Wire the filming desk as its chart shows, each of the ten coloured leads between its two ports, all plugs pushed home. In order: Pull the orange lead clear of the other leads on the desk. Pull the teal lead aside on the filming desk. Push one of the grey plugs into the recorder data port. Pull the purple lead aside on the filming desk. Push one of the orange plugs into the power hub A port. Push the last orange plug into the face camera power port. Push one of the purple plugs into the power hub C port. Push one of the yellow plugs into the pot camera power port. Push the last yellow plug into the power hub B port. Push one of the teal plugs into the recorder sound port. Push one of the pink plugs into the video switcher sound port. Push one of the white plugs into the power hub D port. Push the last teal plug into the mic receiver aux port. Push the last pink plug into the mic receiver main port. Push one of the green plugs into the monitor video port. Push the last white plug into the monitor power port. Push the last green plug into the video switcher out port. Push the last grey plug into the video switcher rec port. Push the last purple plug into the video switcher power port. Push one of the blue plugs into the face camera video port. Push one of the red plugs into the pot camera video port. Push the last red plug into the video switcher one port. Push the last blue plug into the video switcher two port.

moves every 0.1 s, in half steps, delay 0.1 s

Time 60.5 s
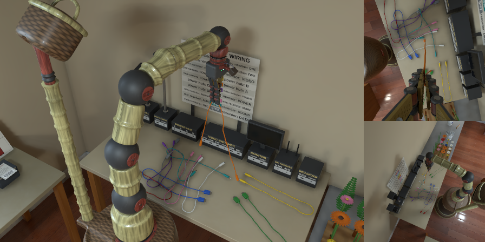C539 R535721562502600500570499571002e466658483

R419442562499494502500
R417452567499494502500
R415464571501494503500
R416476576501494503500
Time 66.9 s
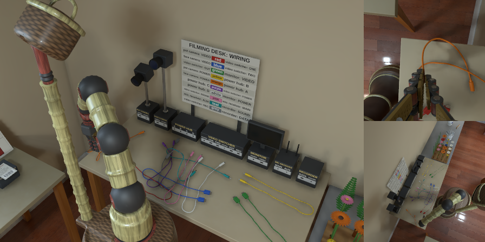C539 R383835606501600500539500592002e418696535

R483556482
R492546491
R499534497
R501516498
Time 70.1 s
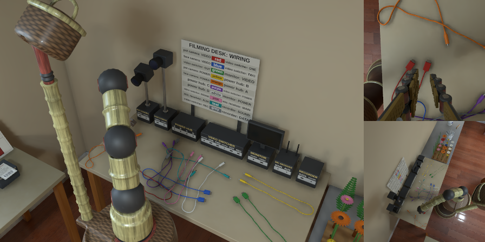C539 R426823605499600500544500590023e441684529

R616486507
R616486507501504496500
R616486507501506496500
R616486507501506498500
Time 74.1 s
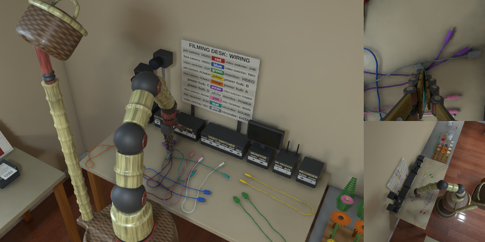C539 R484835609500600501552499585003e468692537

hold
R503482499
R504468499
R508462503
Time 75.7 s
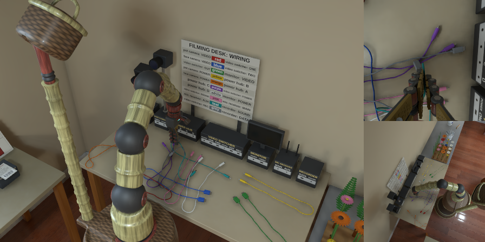C539 R491828614500600501552499585003e470691536

R475514513
R467520517
R465520518
R467520518
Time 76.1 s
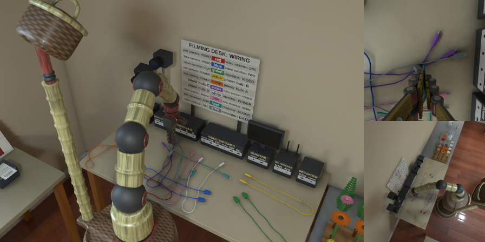C539 R485832618500600500552500585003e467694541

R466520514
R463516503
R461512491
R461506479
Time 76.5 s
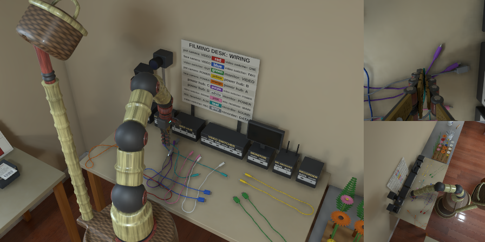C539 R478836621500600500552500585003e465697543

R466502470
R469504467
R471508465
R476516471
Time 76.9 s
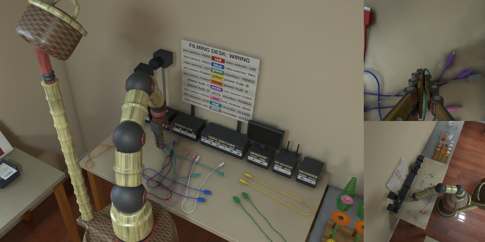C539 R469839615500600501552499585003e460695541

R481524475
R489530477
R494528479
R494526481
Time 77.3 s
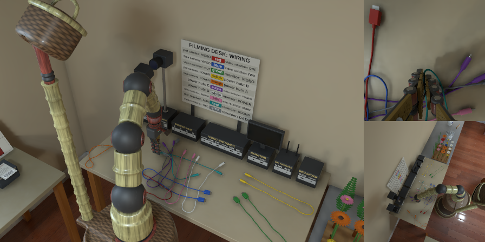C539 R465845610500600501552499585003e459696542

R493522483
R497512491
R499502496
hold
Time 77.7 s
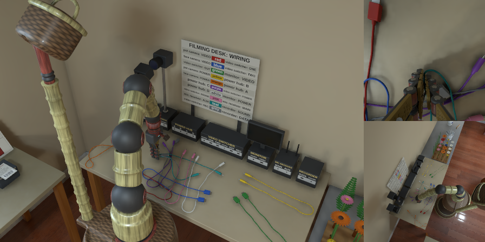C539 R464849608500600501552499585003e459698542

hold
hold
hold
R501494498
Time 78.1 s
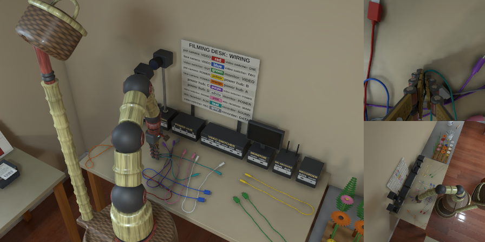C539 R464849608500600501552499585003e459698542

hold
hold
hold
hold
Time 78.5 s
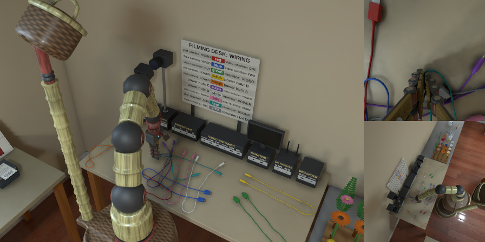C539 R464849608500600501552499585003e458698542

hold
hold
hold
hold
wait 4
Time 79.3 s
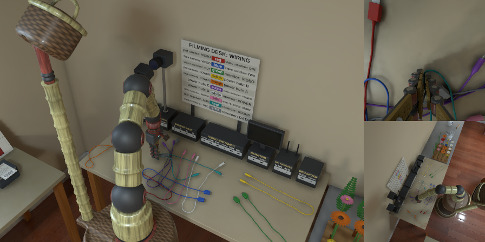C539 R464849608500600501552499585003e459698542

hold
hold
hold
R501496496500500500521
hold
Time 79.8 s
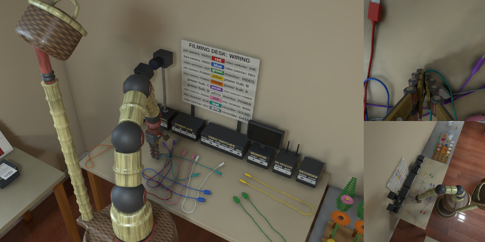C539 R464849608500600501552499585003e459698542

hold
hold
hold
hold
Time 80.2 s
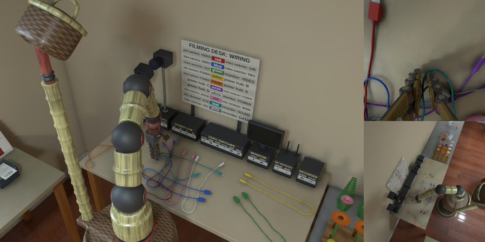C539 R464849608500600500552499585022e459698542

hold
hold
R501486498
R501464498
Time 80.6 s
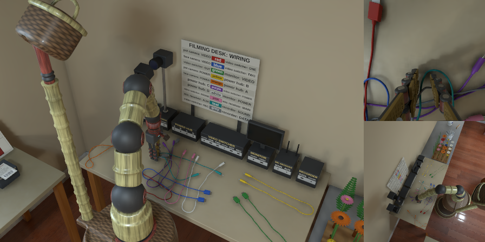C539 R464848608500600500552500585024e458697542

R501440498
R501424496500504500500
R503430497499520502505
R508450501501542503500
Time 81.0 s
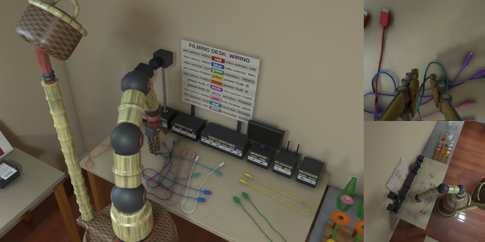C539 R465834608500600501558499582024e458689535

R512472502501556503500
R513486500501562503500
R511494499501562503500
R511494499504562501500
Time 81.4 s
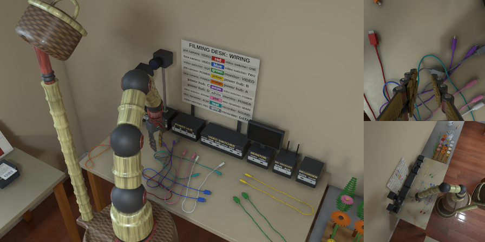C539 R467831609499600503588500548029e460687533

R511492497504564501500
R511492497504564501500
R513492500504562501500
R513494500503562499500
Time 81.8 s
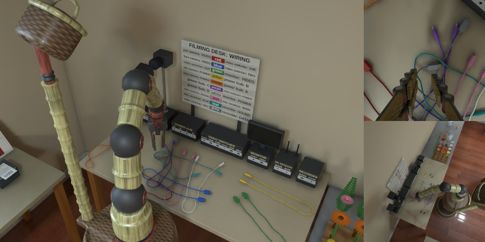C539 R469830609499600506600500508029e460686532

R513494500503564499500
R513494500504564499500
R513492500504562499500
R511492497503562499500
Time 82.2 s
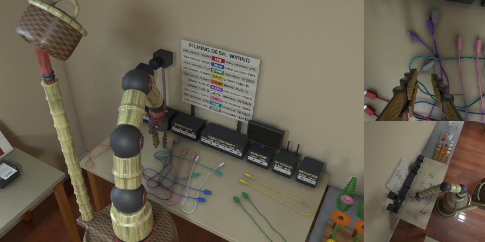C539 R472830609503600508592500461029e460686531

R511492499503564497500
R513492500503564497500
R513492500503562497500
R513494500501562496500
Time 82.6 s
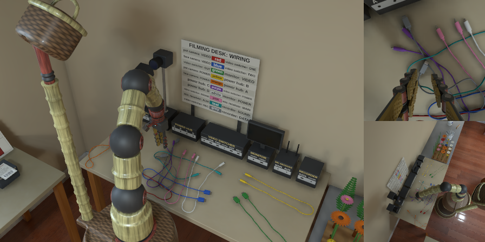C539 R475828610509599507558501419029e460686531

R511494499501554498500
R507494498501542498500
R505494497501526498500
hold
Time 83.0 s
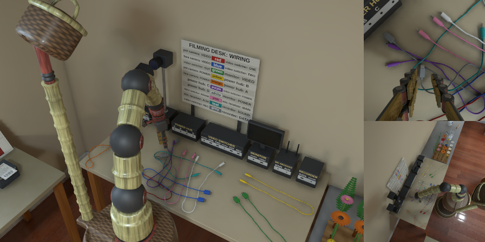C539 R476828610512599504531500405029e460687532

hold
R496510494509502503497
R492528491520504509500
R488544485530506512500
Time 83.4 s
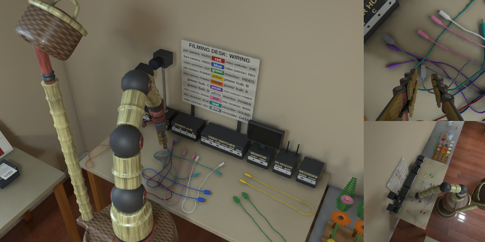C539 R475831610509599510527507404029e460687530

R484552484535506514500
R487550487532506513500
R494542494523504508500
R499534502513502504500
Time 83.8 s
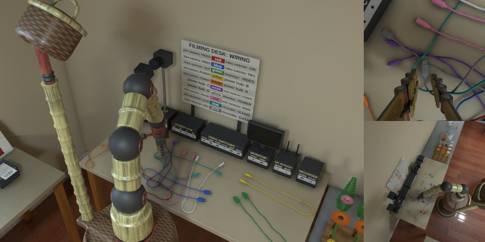C539 R473842608502595531522530407026e462690529

R501528504
R501522504
R501518504500500500474
R502508501
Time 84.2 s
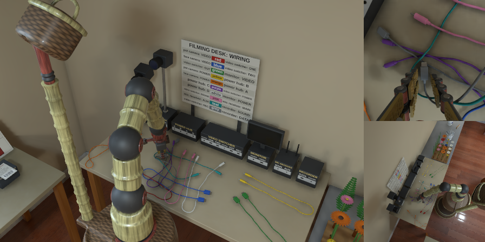C539 R473848610502594533521532408026e462695531

R501500498
hold
hold
R501498496
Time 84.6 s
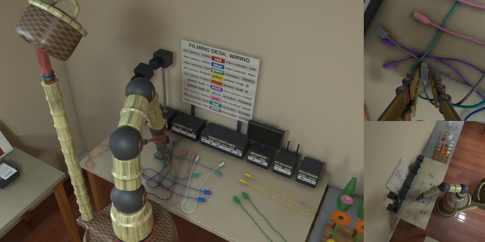C539 R473849610502594533521532408017e462695532

hold
hold
hold
hold
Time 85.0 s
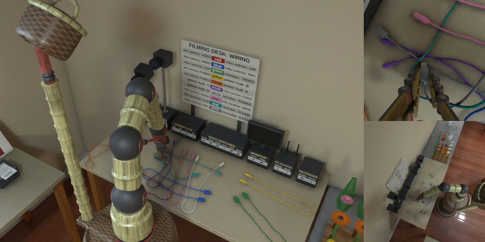C539 R473849610502594533521532408016e462695532

R501476498
R501454496
R501438485497498495500
R496430473494494492500
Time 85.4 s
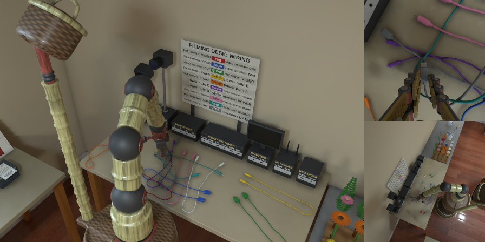C539 R473843609502594533522532408016e462692529

R494426462492490487500
R495422452489488484500
R496420448489488482500
R496418448492486480500
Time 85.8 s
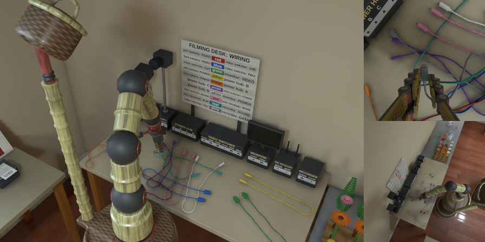C539 R471825599511596527533522408016e457677515

R500418448492484479500
R504416451494482479500
R507414452496480480500
R512412451498478480500
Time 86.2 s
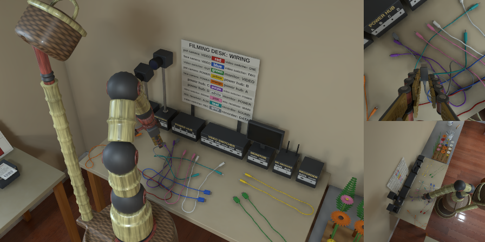C539 R471807588522594527548513413016e453669496

R514410450500476481500
R516410451500476481500
R515410454502478480500
R514410458504478480500
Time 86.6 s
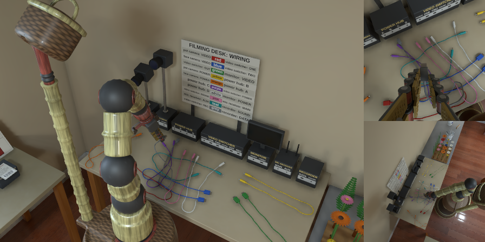C539 R474788578530589533564506423016e452663473

R514410463506480483500
R513410468505482485500
R510412476506484487500
R510412482508488488500
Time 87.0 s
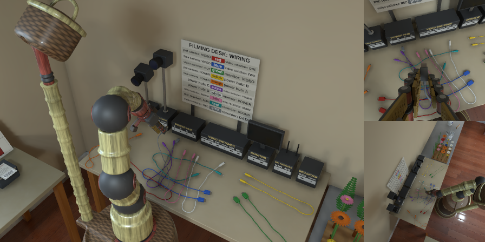C539 R477769571535584542574502433016e452662451

R509414486508490490500
R508416490507492492500
R506418494507492492500
R506420494509494492500
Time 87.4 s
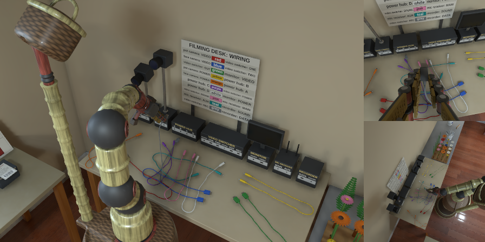C539 R478754569537579548579501438016e452663440

R506420494508496494500
R506420494508494494500
R508420496508494494500
R508420496511494493500
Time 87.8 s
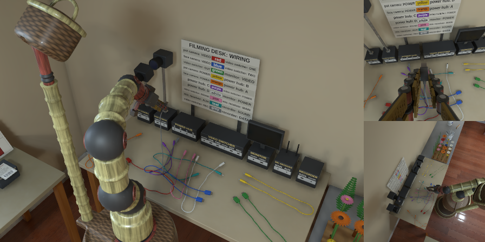C539 R479735568539574555582500442016e451665428

R506420496511494493500
R504420493508494494500
R506420494508494494500
R506422496510496495500
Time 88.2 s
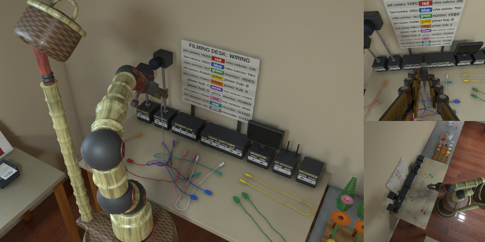C539 R480720568539569561584500446016e451666423

R506436496508496496500
R506450496506496496500
R503474497
R501490496
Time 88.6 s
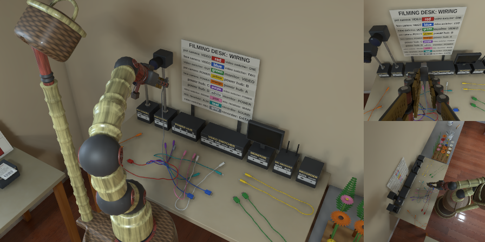C539 R481708567539564566586500448016e450667419

hold
hold
hold
hold
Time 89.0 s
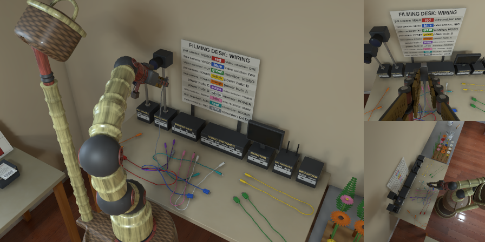C539 R481707567540564566586500448016e450667418

R501498496
hold
hold
hold
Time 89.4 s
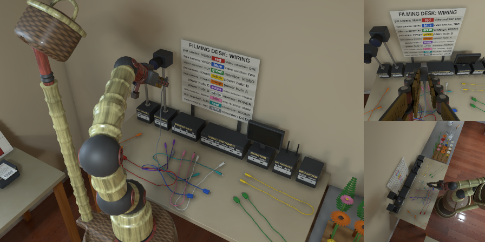C539 R481708567540564566586500448016e450667418

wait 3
R501498496490500505500
R501498496479500514500
R501500498465500522500
R501502498453502527500
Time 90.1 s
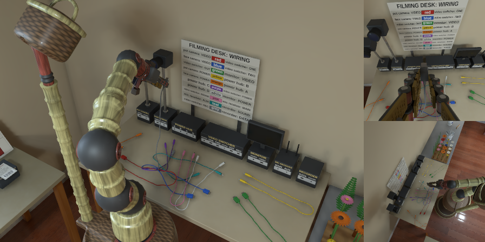C539 R481708567535573558586501448016e449665422

R499500497446500531500
R499500497443500534500
R499500496445500532500
R499498496453500529500
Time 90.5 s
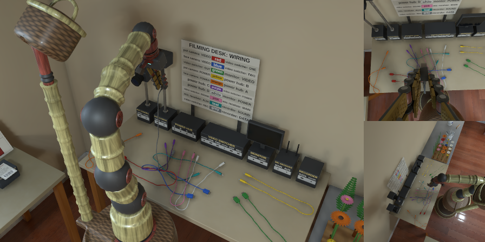C539 R480708567511597520586501448016e449656453

R501498492466500520500
R499498491477500513500
R499496491487500506500
hold
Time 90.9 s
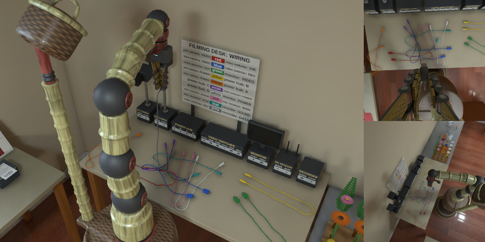C539 R480708566500600501586500448016e452655466

hold
hold
hold
hold
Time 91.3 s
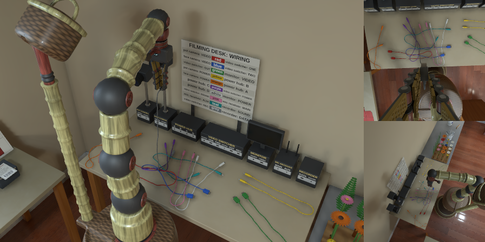C539 R480709566500600501586500448016e452655467

R501484496510500495500
R503468497520500490500
R501448496531500483500
R503438499539500477500
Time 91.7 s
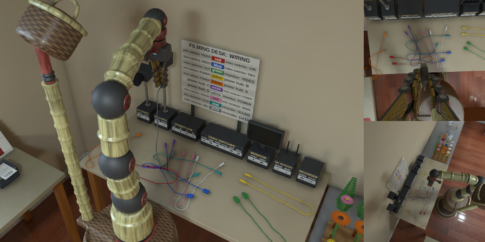C539 R481703567508599514586501448016e450655458

R504432501544500475500
R504428506547500473500
R506426506547500473500
R507428504547500471500
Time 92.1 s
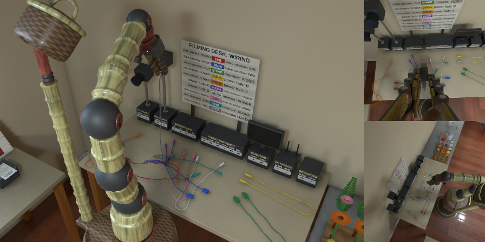C539 R481690568525588541586500448016e447657443

R507426504547500471500
R506426502547500473500
R504430501544500475500
R504438501541500478500
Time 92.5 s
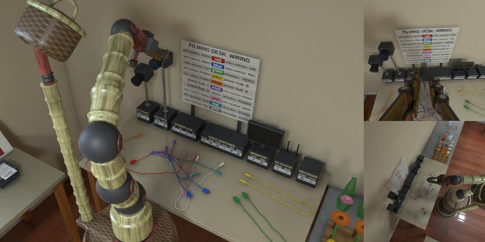C539 R483673569542559569585500448016e451664423

R502452501531498483500
R502468501521498488500
R500482500
hold
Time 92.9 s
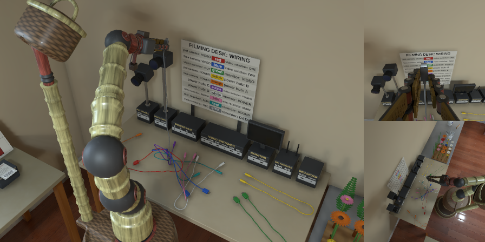C539 R483666570547542578586501448016e453667417

hold
hold
hold
hold
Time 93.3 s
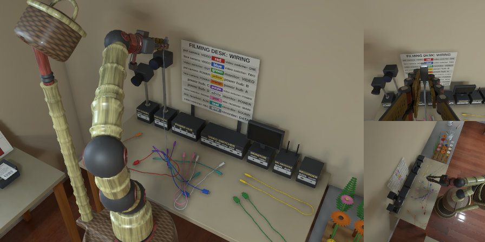C539 R483666570547542578586500448016e453667417

hold
hold
hold
hold
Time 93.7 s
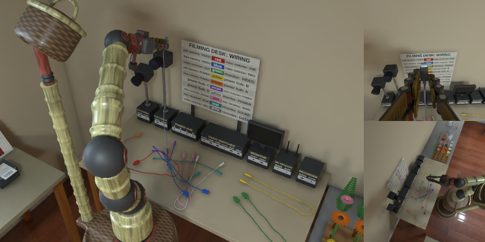C539 R483666570547542578586500448016e453667417

hold
hold
R501516496503500499500
R501522496
R501462496503500499500
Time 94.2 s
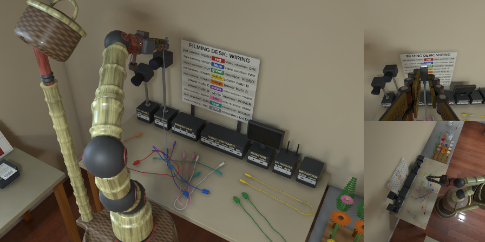C539 R483667570547542578586500448016e453667416

R501404496
R501456496503500499500
R503530499505500497500
R501488498
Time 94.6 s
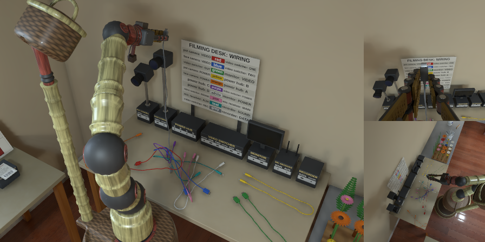C539 R483660570547540578586500448016e453667417

R500416494503500499500
R499458496
R503532499503500497500
R503490499506500496500
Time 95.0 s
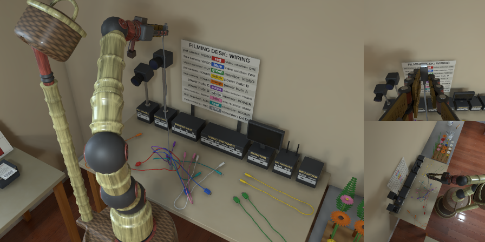C539 R483655570548539579586500448016e454666418

R500416494
R500458494500500500500
R500532500504500499500
R503490499505502497500
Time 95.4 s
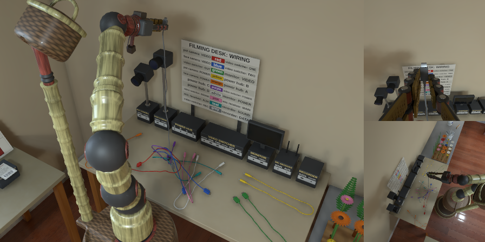C539 R483648569548537580586500448016e454665420

R501414492
R500440494500500500500
R502510501
R503528499
